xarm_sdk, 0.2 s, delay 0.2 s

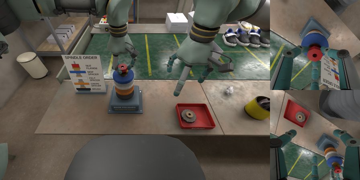R 391 -165 1095, 0 0 -100, -1 100 0, 113, tips 0 -65 147, 56 32 147, -56 32 147. L 510 55 1050, 0 0 -100, -93 38 0, 35, tips 0 26 146, 23 -13 146, -22 -13 145. Base. Head 0 50. Camera 103 0 1385, 64 0 -77, 0 -100 0
right.set_servo_cartesian([390.8, -165.4, 1094.8, 180.0, -0.1, -179.6])
right.set_gripper_position(676)
right.move_thumb(0.0, -64.8, 146.8)
right.move_index(56.0, 32.1, 147.1)
right.move_middle(-55.8, 31.8, 147.2)
left.set_servo_cartesian([509.8, 55.1, 1050.5, 179.9, -0.1, -112.2])
left.set_gripper_position(212)
left.move_thumb(0.0, 25.5, 145.6)
left.move_index(22.5, -13.5, 145.8)
left.move_middle(-22.0, -12.7, 145.4)
base.move(0.0, 0.0, 0.0)
head.move(0.0, 50.0)

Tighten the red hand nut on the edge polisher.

right.set_servo_cartesian([390.8, -165.7, 1094.7, 180.0, -0.1, -179.6])
right.move_thumb(0.0, -64.9, 146.7)
right.move_index(55.9, 31.7, 147.0)
right.move_middle(-55.6, 31.7, 147.2)
left.set_servo_cartesian([510.2, 54.6, 1051.3, 179.9, -0.1, -107.1])
left.set_gripper_position(229)
left.move_thumb(0.0, 28.3, 145.8)
left.move_index(24.0, -14.3, 146.1)
left.move_middle(-24.2, -13.8, 145.6)
base.move(-0.1, -0.1, 0.0)
head.move(0.0, 49.9)
